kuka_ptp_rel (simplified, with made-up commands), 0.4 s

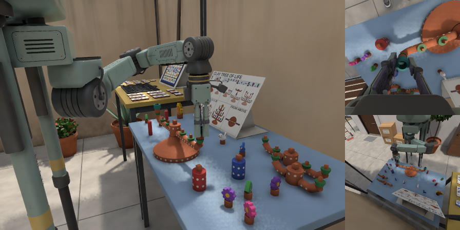R joints -60 100 74 132 72 94 -59, 561 -50 158, 0 -1 -100, 27 96 -1, 28. Torso joints 616. Base. Camera 266 -641 408, 31 90 -29, 94 -34 -5

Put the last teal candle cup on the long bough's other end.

GRIP(46.6)
